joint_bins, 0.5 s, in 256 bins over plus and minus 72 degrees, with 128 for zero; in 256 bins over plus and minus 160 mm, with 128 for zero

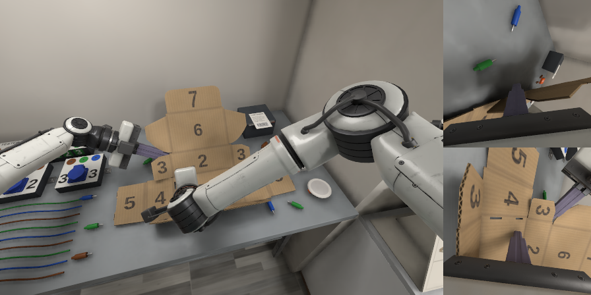R joints 88 -6 -125 94 -145 67 26, 501 91 24, 70 14 -70, 69 15 71, 0. L joints 58 40 -70 59 127 -60 36, 588 159 48, 16 -80 -58, 60 -39 70, 0. Torso joints 374. Base. Camera 149 -1 544, 70 -1 -72, -2 -100 0

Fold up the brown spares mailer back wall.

127 128 128 128 127 128 128 0 123 141 131 156 122 136 91 0 130 128 128 128
